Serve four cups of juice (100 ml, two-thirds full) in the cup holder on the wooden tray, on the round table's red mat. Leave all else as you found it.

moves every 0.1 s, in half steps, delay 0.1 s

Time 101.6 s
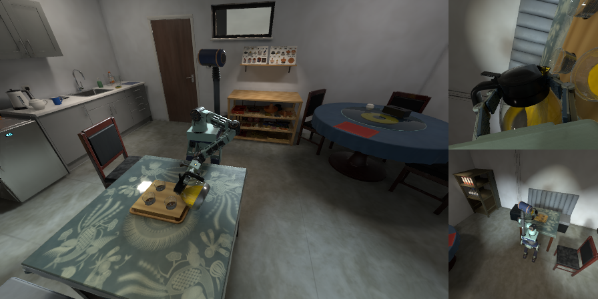C531 R440664420479503402454588512100e515633544

R489498452498500490500
R495494469496498486500
R499492487495498485500
R501490497494500483500
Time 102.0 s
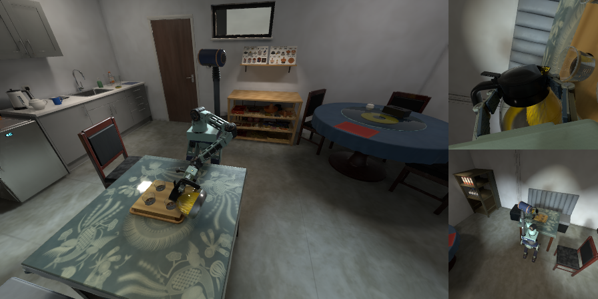C531 R438665408479503402457590512100e509634537

R503490501496500482500
R503490501495500485500
R501492502497500488500
R500494500
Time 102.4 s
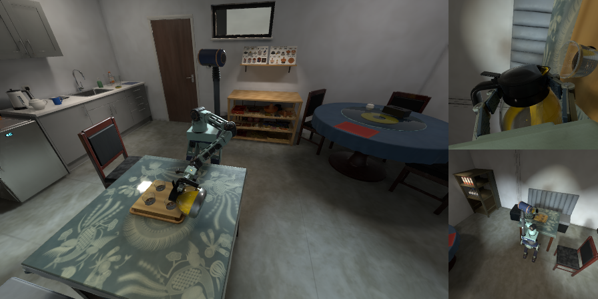C531 R438664408480502402465593510100e508631536

R498492501497500493500
hold
hold
R499492503
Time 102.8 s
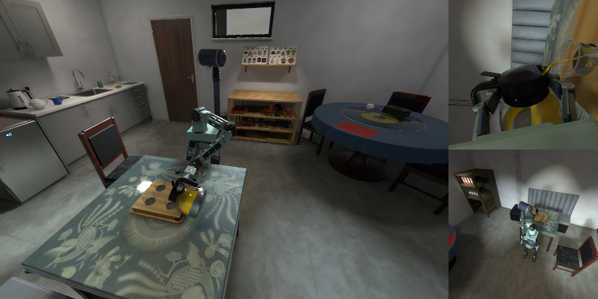C531 R438664408480502402467594509100e508630535

hold
R499492503497500493500
hold
hold
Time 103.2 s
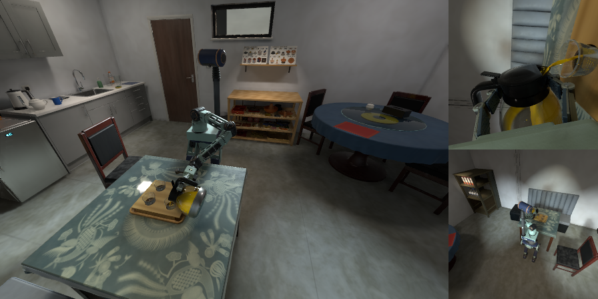C531 R437664408480502402467594509100e508630535

R500494500499500494500
R500494500498500492500
R499494503
hold
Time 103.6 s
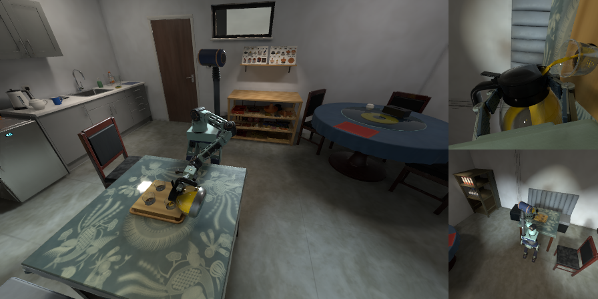C531 R437664408480503402469595509100e508629535

hold
hold
hold
hold
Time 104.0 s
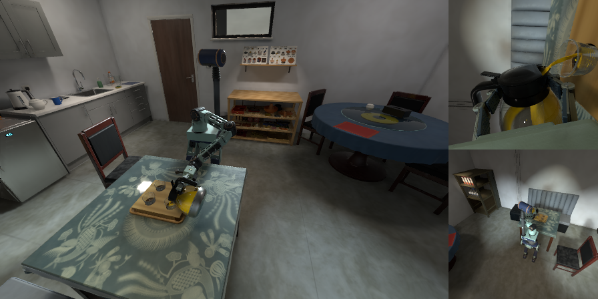C531 R437664408480503402469595509100e508629535

hold
hold
hold
hold
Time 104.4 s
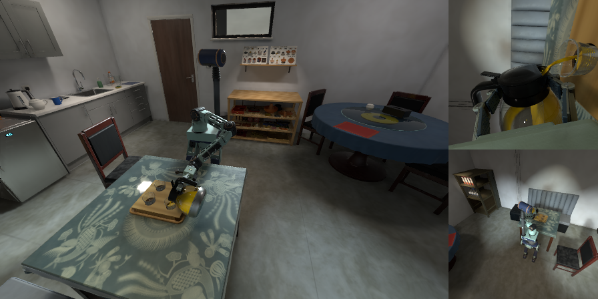C531 R437664408480503402469595509100e508629535

hold
hold
hold
hold
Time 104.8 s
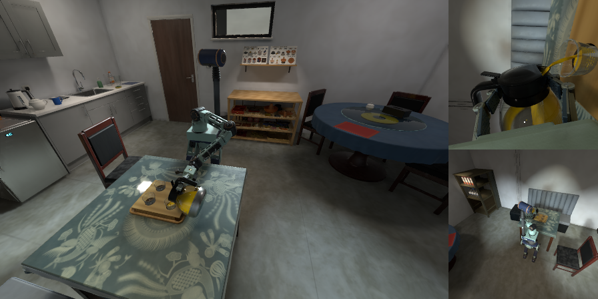C531 R437664408480503402469595509100e508629535

hold
hold
hold
hold
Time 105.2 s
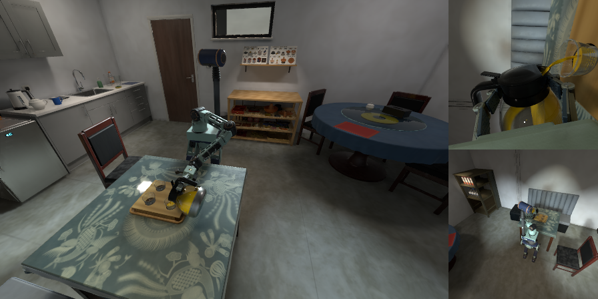C531 R437664408480503402469595509100e508629535

hold
hold
hold
hold
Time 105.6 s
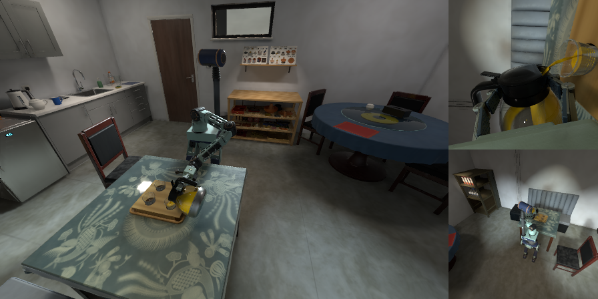C531 R437664408480503402469595509100e508629535

hold
hold
hold
hold
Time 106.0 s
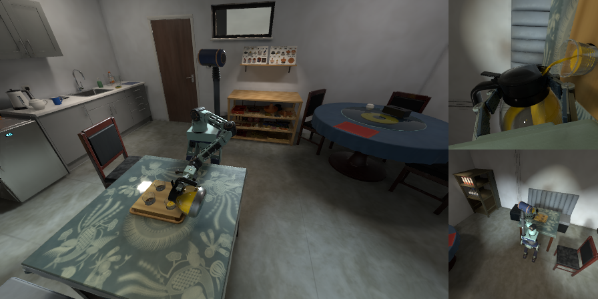C531 R437664408480503402469595509100e508629535

hold
hold
hold
hold
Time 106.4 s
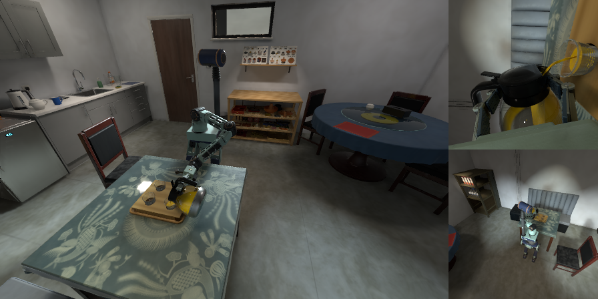C531 R437664408480503402469595509100e508629535

hold
hold
hold
hold
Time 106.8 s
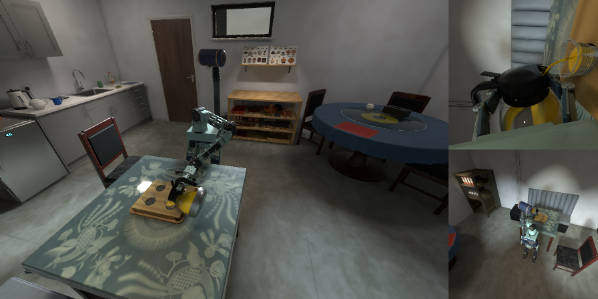C531 R437664408480503402469595509100e508629535

hold
hold
hold
hold
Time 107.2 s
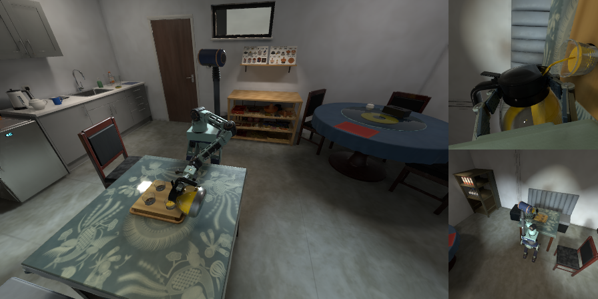C531 R437664408480503402469595509100e508629535

hold
hold
hold
hold
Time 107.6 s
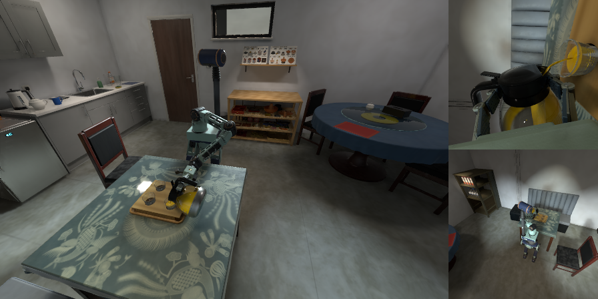C531 R437664408480503402469595509100e508629535

hold
hold
R499494503497500499500
R497496503499500503500
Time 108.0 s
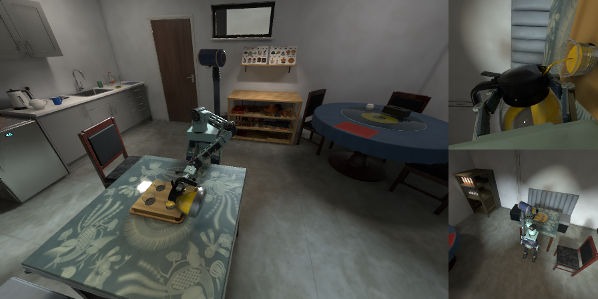C531 R437664408480503402469595509100e508629535

R496498502501500506500
R496496502501500506500
R493490503501498502500
R484482507499500498500
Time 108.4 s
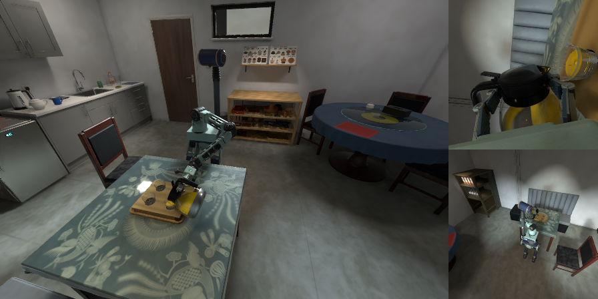C531 R437664408480502402462592510100e508632535

R466472511
R451464514
R437458516
R433456517
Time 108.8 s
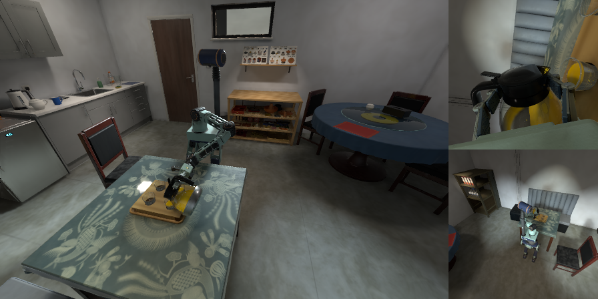C531 R430660410480503402461591510100e506628533

R433460517
R430466519
R431478518
R437486516498500495500
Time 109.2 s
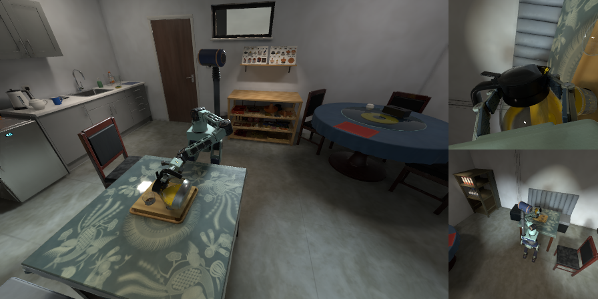C531 R415653413481503402461591511100e499623527

R457494511496500491500
R475498507494502487500
R491504504495502485500
R499504503496500482500
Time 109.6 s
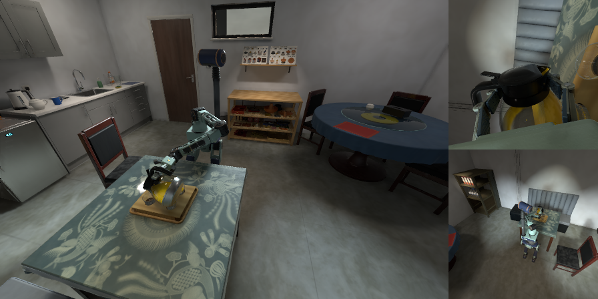C531 R405652416480502402464593509100e493622522

R501502502494500483500e497502497
R500502500496500486500
R501502502498500490500
R499496503
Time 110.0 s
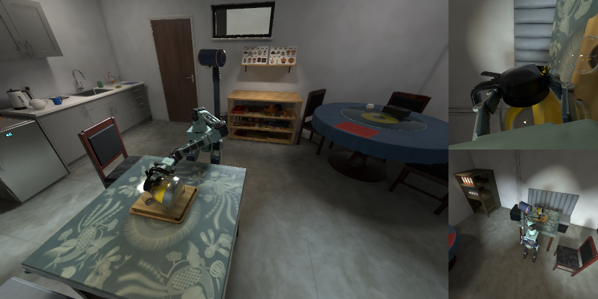C531 R405654416481502402472596507100e492623521

R501496502497500493500
hold
R499496503
R499496503499500494500
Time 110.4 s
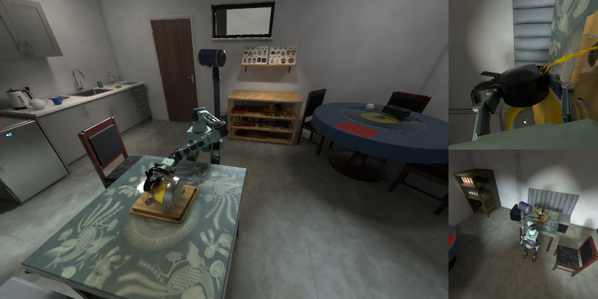C531 R405655416481501402474596506100e492623521

hold
hold
R501494502498500495500
R498496501497500493500
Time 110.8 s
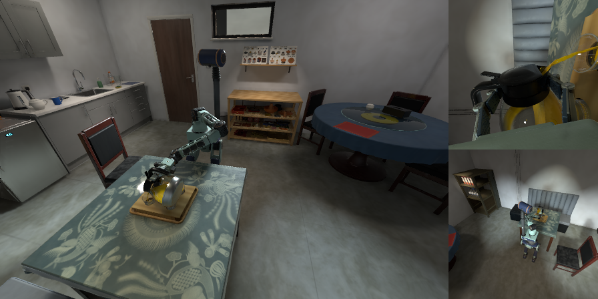C531 R404655416481502402475597507100e491623521

hold
hold
hold
R499494503498500495500
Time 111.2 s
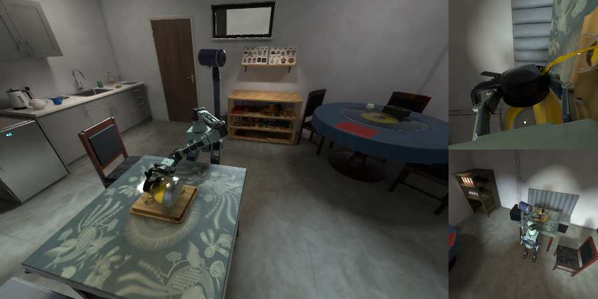C531 R404655416481502402476597506100e491623521

hold
hold
R501496502
hold
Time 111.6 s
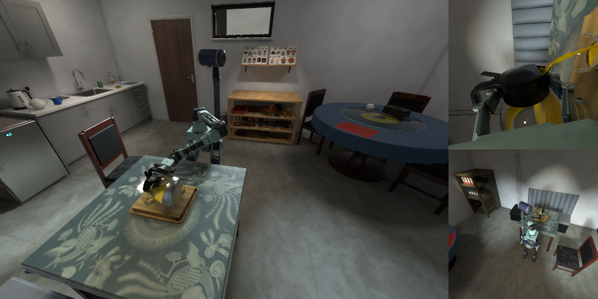C531 R404655416481501402476597506100e491623521

hold
hold
hold
hold
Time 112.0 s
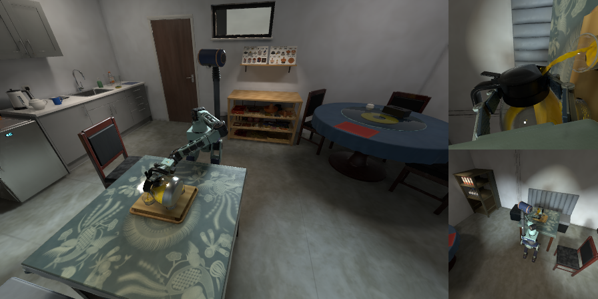C531 R404655416481501402476597506100e491623521

hold
hold
hold
hold
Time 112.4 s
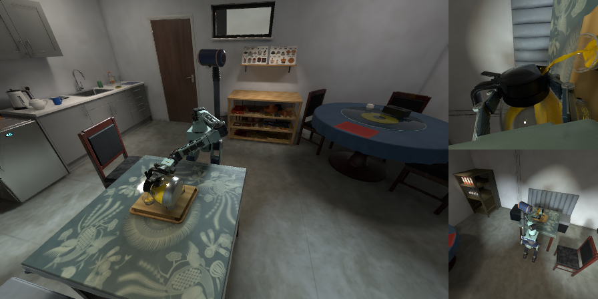C531 R404655416481501402476597506100e491623521

hold
hold
hold
R499490503499500498500
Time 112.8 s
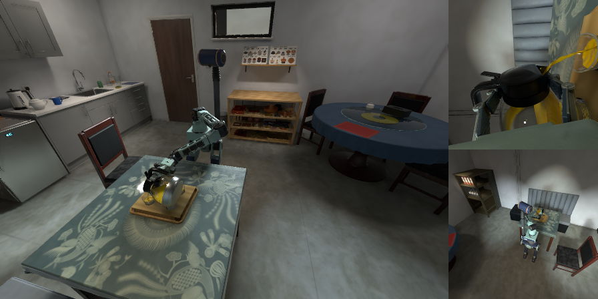C531 R404655416481501402476597506100e491623521

R499486503502500504500
R499484503501500506500
R499484503501500506500
R500486509500500504500
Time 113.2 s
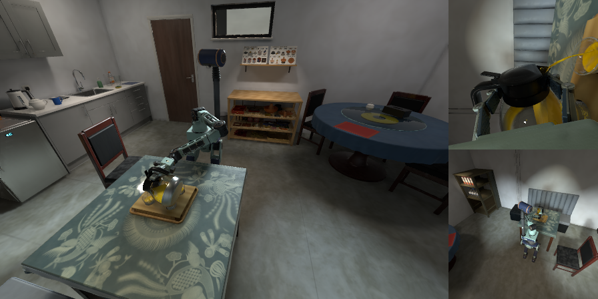C531 R404654416481502402471596508100e492623521

R503490516500500500500
R508494536499500498500
R513494553
R516494568
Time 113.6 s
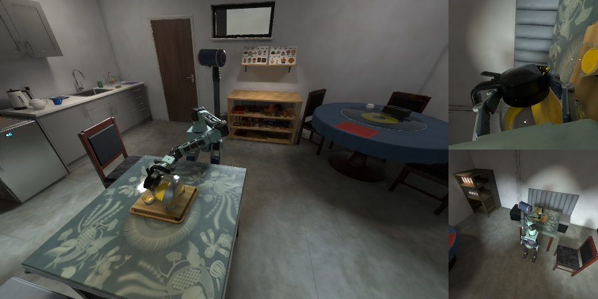C531 R405653420481503402467594509100e494622523

R518496573
R519496575
R516496569498502495500
R513500551496502491500
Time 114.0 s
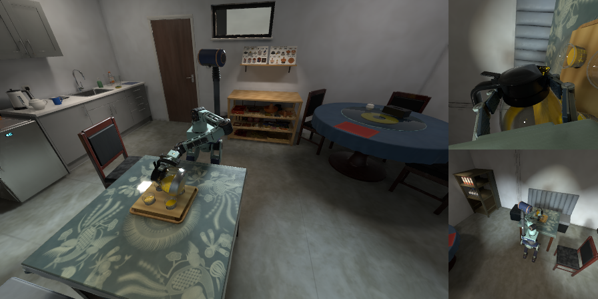C531 R408653436481503402467594509100e501621528

R509504533494500487500
R504506514495500485500
R500508504494502483500
R500506500495500485500
